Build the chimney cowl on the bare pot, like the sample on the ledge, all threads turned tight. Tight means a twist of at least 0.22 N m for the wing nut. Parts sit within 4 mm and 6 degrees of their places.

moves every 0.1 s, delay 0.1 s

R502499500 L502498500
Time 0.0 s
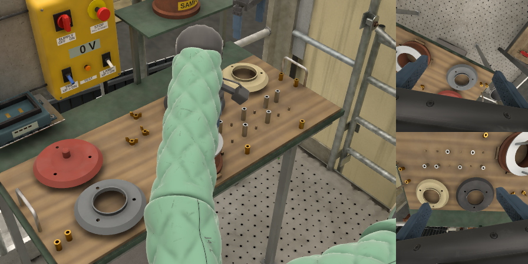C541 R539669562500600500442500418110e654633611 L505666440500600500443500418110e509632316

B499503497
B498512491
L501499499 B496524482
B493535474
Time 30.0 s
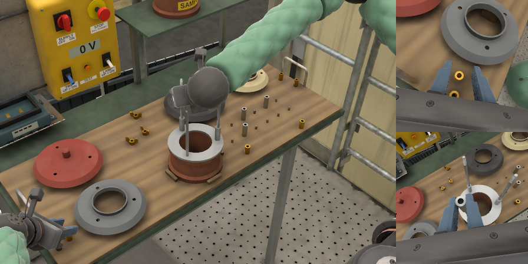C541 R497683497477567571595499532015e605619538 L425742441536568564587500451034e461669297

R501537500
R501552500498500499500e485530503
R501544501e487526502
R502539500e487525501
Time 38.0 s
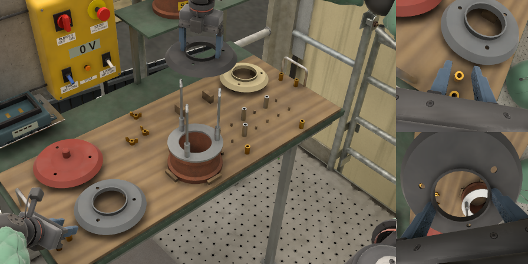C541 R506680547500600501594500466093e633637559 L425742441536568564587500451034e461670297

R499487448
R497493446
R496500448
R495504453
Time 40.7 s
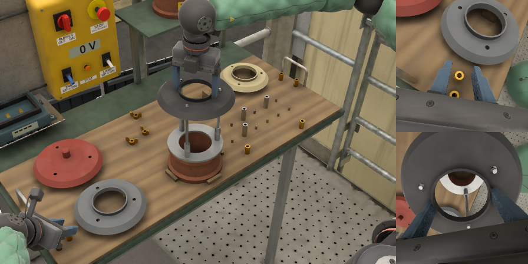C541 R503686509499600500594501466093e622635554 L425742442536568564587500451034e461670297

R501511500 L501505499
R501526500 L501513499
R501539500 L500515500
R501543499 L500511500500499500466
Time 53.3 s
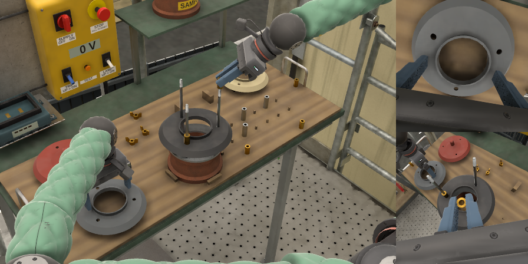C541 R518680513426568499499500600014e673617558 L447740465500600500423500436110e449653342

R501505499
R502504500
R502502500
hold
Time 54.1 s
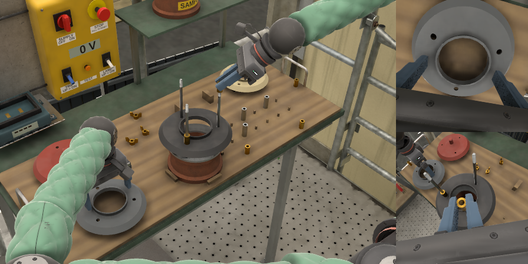C541 R517683513426568499499500600014e673618559 L447740465500600500423500436110e449653342

R501538500e487525510
R502543500e486529511
R502545500e486531511
R502544499e486532510 L502498500
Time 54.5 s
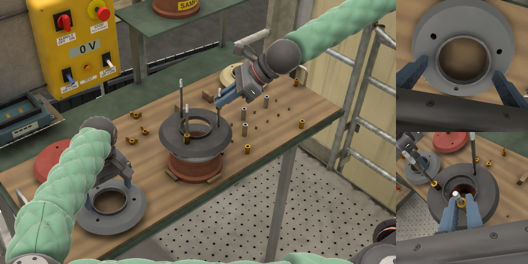C541 R517700513426568499499500600014e669626562 L447740465500600500423500436110e449653342

R501534499
R501522499499500500517
R502510500
R502502500500500500500
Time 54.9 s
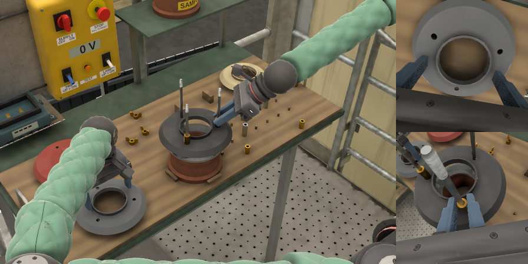C541 R517714513427568499499501600028e666637566 L447740465500600500423500436110e449653342

hold
hold
hold
R514496500
R529492500500499500500e525496500 L501498500
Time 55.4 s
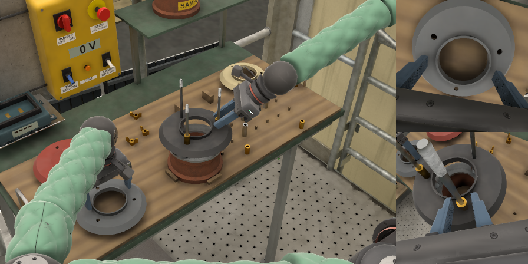C541 R517714513427568499499501600031e666638566 L447740465500600500423500436110e449653342

R543491504500492500500e543487497
R549493509500485500503e550480492
R546497514500484500500e547479490
R537500515500486500500e537488492
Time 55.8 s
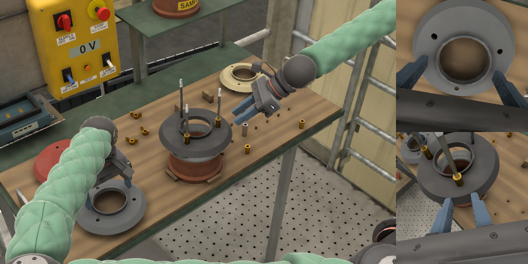C541 R533711515427568491488500599031e685633564 L447740465500600500423500436110e449653342

R533502517500487500500e536510497
R533503519500487500500e544542504
R535505521500486499500e545555505
R538507523500484500500
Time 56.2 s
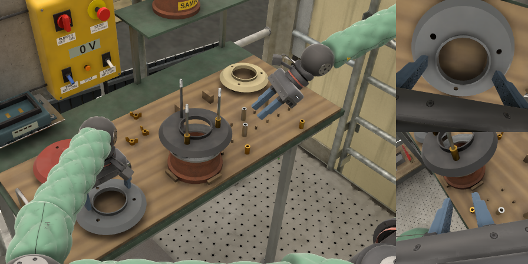C541 R548712522430568477469500595034e704637563 L447740465500600500423500436110e449653342

R540508526500482500500
R543512529500481500500
R544515531500480500500e529532493
R542519531500480500500e520524494 Le499500508
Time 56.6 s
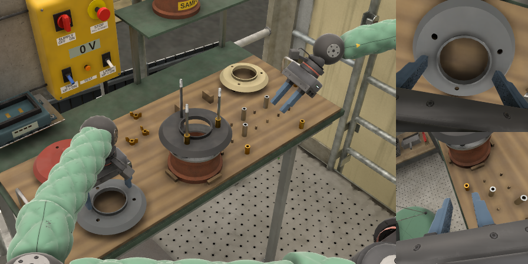C541 R565716533439568461446500584034e723657561 L447740465500600500423500436110e449653342

R538523530501480500500e509520498
R535529527501481500500e503517500
R530537524500481500500e493517504
R522539517500482500500
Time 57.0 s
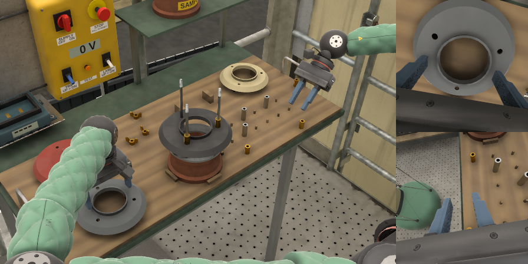C541 R582727547452568445424500566034e731666558 L447740465500600500423500436110e449653342

R513534509500487500500
R506525502501492500500
R502511499
hold
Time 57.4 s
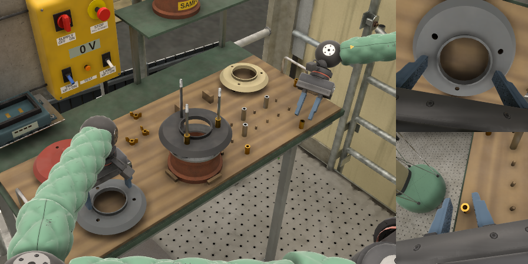C541 R588741552463568436414500550034e728672560 L447740465500600500423500436110e449653342

hold
hold
hold
hold
R499498499
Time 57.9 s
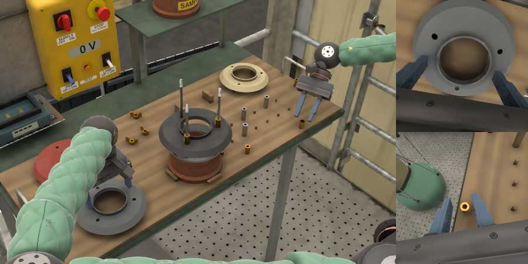C541 R588742552464568436413500549034e728672560 L447740465500600500423500436110e449653342

R498498499
hold
hold
hold
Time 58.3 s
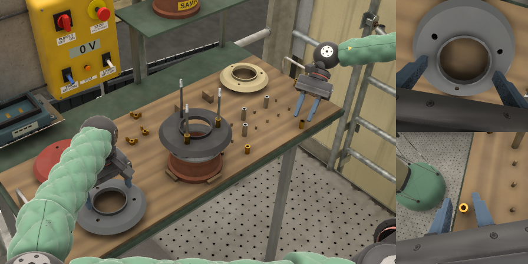C541 R588742552464568436413500549034e727672560 L447740465500600500423500436110e449653342

R502506499
R502513500
R502514500
R501510500
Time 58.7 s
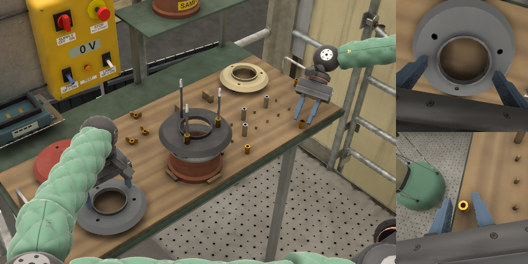C541 R588746552464568436413500549034e727673561 L447740465500600500423500436110e449653342

R501505499
hold
hold
R500499499500500499466
R500499499
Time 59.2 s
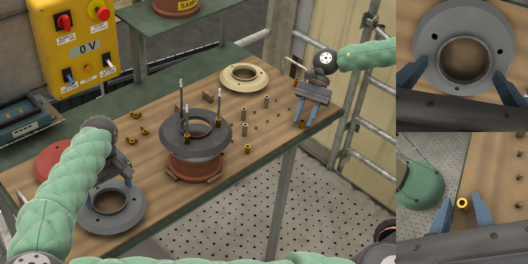C541 R588748552464568436413500549034e727674561 L447740465500600500423500436110e449653342

hold
hold
hold
hold
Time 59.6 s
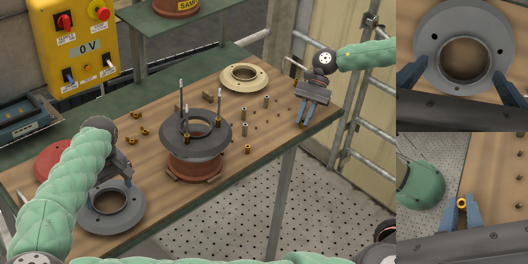C541 R588748552465568436413500549014e726674561 L447740465500600500423500436110e449653342

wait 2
R500492499
R497485498
R488478495500498500500
R477474491500496500500
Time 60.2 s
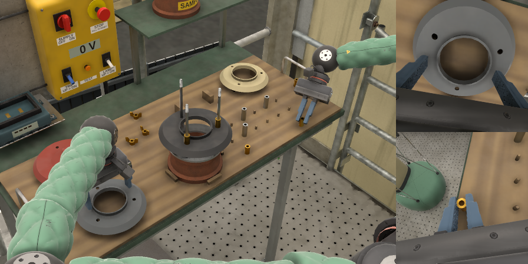C541 R587745551465568436413501549014e726674561 L447740465500600500423500436110e449653342

R468469489500495500500
R463466487500495500500
R461465486500495500500e455488513
R460464485500495501500e452486512
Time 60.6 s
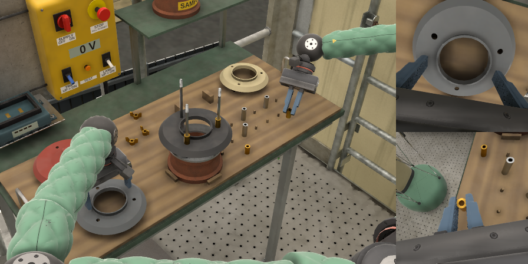C541 R573732547470568434409501542014e715670565 L447740465500600500423500436110e449653342

R460464486500495501500e452485510
R460465486500494500500
R461465487501495500500
R460466486501495500500
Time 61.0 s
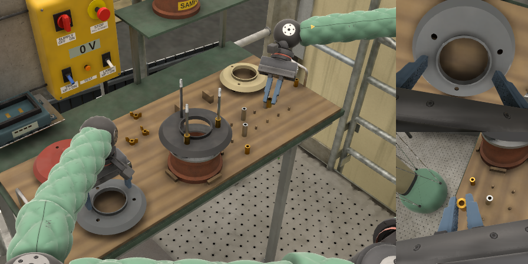C541 R556718541476569431406501534014e697663569 L447740465500600500423500436110e449653342

R460466486500495501500e449487503
R459467486499495501500
R459468486500495500500
R459468485500495500500
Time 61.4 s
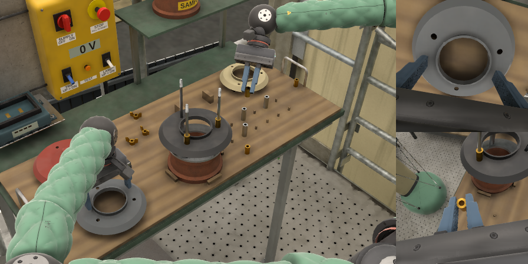C541 R538704535481568430404500527014e678657570 L447740465500600500423500436110e449653342

R459469485500495500500e445489495
R459470486500495501500e444490493
R458471486500495501500e444490490
R458472485500495500500e442491487
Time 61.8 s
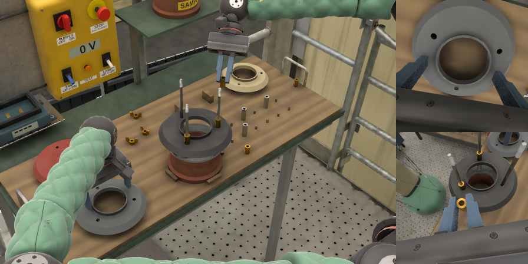C541 R519691529486569429402500519014e657651568 L447740465500600500423500436110e449652342

R457473484500495500500e441494485
R458476485500495501500e441495483
R461481486500496501500
R468485488500497501500
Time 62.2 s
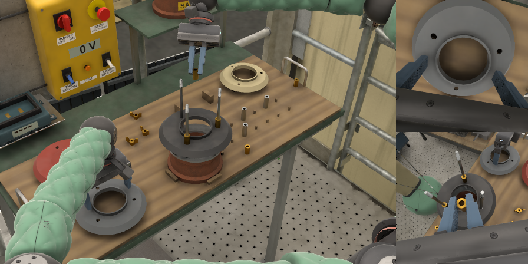C541 R500681523492569428401501512014e635646562 L447740465500600500423500436110e449652342

R482494493
R493501497499499500500
hold
R502500500500500500500
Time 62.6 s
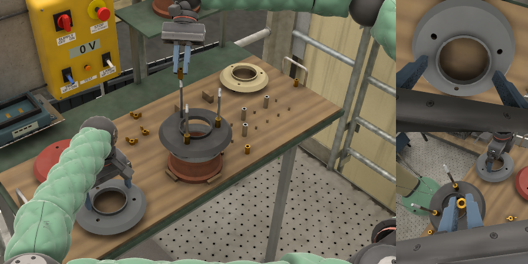C541 R493680520494568427400501509014e624646558 L447740465500600500423500436110e449652342

hold
hold
hold
hold
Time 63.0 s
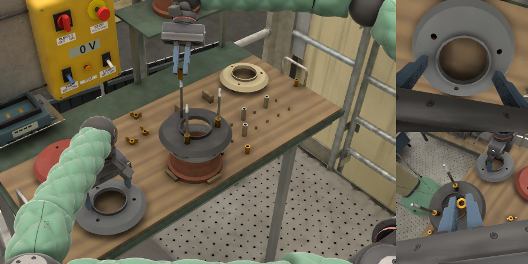C541 R493680520494568427400501509014e624646558 L447740465500600500423500436110e449652342

hold
R503498501
hold
hold
R502499499
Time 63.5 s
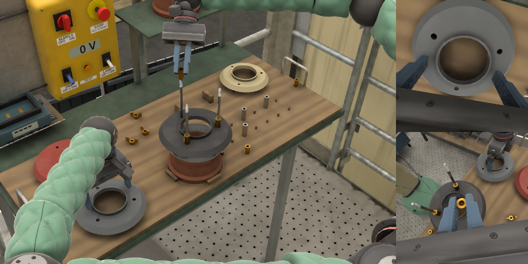C541 R493680520494568427400501509014e624646558 L447740465500600500423500436110e449652342

hold
hold
R501500499
R501502499
R502504499
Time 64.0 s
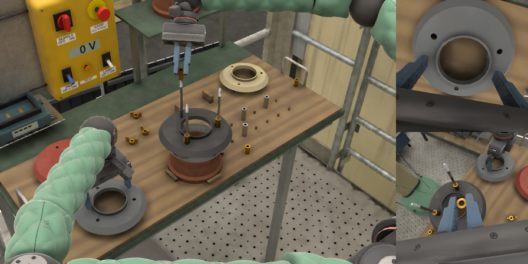C541 R493680520494568427400501509014e624646558 L447740465500600500423500436110e449652342

R502504499
R502504500
hold
hold
